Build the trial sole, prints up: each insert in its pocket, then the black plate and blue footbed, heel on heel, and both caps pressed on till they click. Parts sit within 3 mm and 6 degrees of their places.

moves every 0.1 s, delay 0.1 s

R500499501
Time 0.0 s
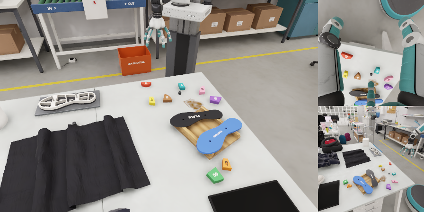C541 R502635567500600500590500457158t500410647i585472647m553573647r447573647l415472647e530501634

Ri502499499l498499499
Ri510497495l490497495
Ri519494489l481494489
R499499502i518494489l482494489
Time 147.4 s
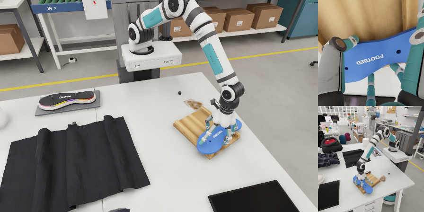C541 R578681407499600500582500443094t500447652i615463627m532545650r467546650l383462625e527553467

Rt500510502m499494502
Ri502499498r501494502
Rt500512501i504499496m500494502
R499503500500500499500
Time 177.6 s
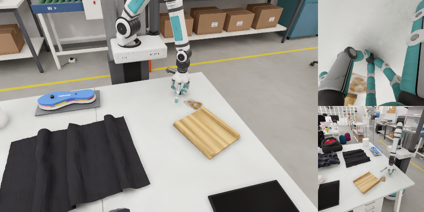C541 R539688499500600500600500504015t500483647i609465633m508512647r491513646l392465634e504531519

R493467494i497501502l500501500
R484460486i499501501l498500499
R473460476
R461469468i498501502
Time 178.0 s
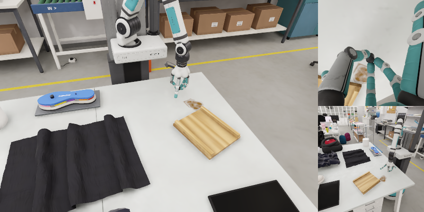C541 R536675496500600500600500504016t500483647i606465635m508512647r490513647l395466636e492524523

R451481463i498500501
R444491461i499500500
R440497463
R438500467i498501501l501500500
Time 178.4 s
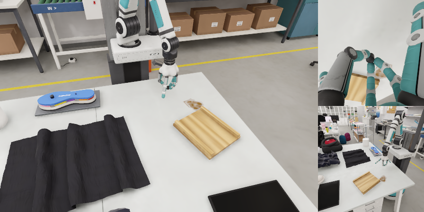C541 R516666480501600500600499504016t500483647i605466636m508512647r490513647l392465634e477519524

R436500471
R434500475l502500501
R433500478i499500501l503501502
R432500482
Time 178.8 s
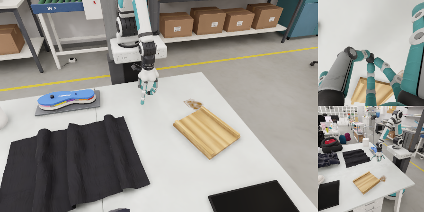C541 R489666467501600500600499504016t500483647i604467636m508512647r490513647l394466635e468519520

R430501486
R429501490
R430500494
R430500498
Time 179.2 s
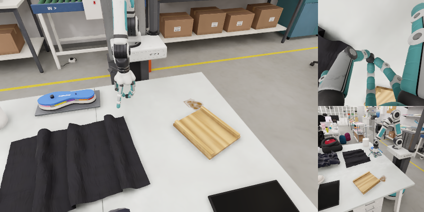C541 R459666460501600500600499504016t500483647i603466637m508512647r490513647l396466636e459519518

R429500501
R429501505
R430500509
R431500514
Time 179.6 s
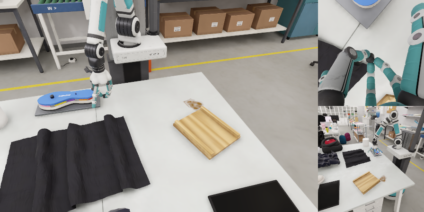C541 R428666461501600500600499504016t500483647i603466637m508512647r490513647l396466636e448520516

R432500518
R437501520
R445501521
R458501518
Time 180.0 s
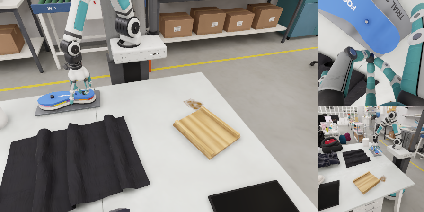C541 R400666468501600499600499504016t500483647i603466637m508512647r490513647l396466636e437522517

R474500513
R487500507
R495500503
hold
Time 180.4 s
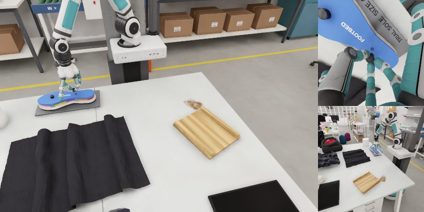C541 R387666474500600500600500504016t500483647i603466637m508512647r490513647l396466636e432523518

hold
R501500500
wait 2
R501500500
R502500500
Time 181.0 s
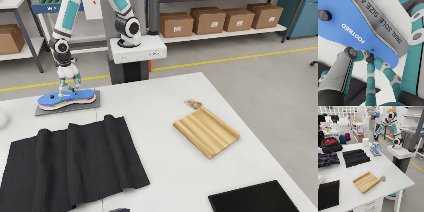C541 R386666474500600500600500504016t500483647i603466637m508512647r490513647l396466636e432523518

hold
hold
hold
R500501502
R501503504
